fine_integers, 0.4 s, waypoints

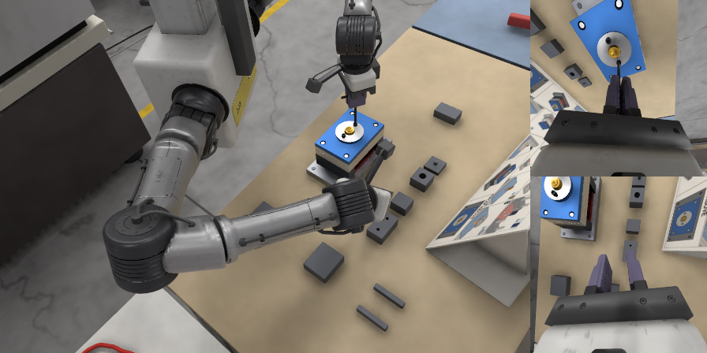R 430 -303 179, 16 63 -76, 97 -24 0, 26. L 373 -61 195, 0 0 -100, -46 89 0, 4. Base. Camera 459 -827 967, -25 55 -80, 96 22 -15
42968,-30346,17872,-20547,-16023,-7613,2632,37323,-6132,19480,-7401,30527,-54,406,0,0,0

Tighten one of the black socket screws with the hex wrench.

43012,-30266,17872,-20556,-16029,-7619,2632,37324,-6138,19259,-7458,30515,-52,0,4,6,-1
